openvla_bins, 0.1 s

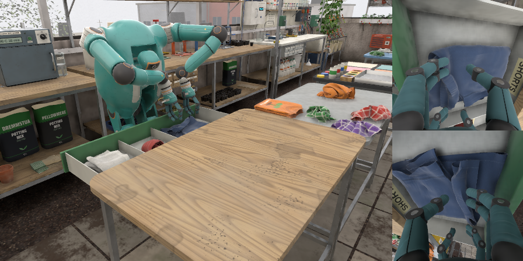R -104 -71 1548, 33 89 32, -69 0 73, 32, tips 0 -25 145, 12 24 147, -12 24 147. L -13 -110 1638, 29 92 26, 71 -2 -70, 32, tips 0 25 145, 12 -24 147, -12 -24 147. Base. Camera 1317, -1 -92 -39

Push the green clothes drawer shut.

126 122 127 128 128 128 65 128 128 128 128 128 128 128 128 128 127 123 127 128 128 128 64 128 128 128 128 128 128 128 128 128 128 128 128
